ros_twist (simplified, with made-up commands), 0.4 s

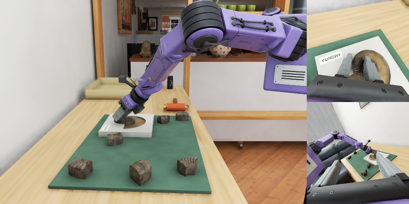R 487 -159 324, 1 100 -7, 98 -2 -18, 94. L 622 314 59, 71 -5 -71, -7 -100 0, 34. Camera 25 1075 371, 49 -84 -26, -86 -50 0

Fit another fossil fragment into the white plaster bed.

right_twist: {linear: {x: 0.000, y: 0.000, z: 0.000}, angular: {x: 0.00, y: 0.00, z: 0.00}}
right_gripper: {position: 0.094}
left_twist: {linear: {x: -0.014, y: -0.003, z: 0.039}, angular: {x: 0.00, y: 0.00, z: 0.00}}
left_gripper: {position: 0.039}
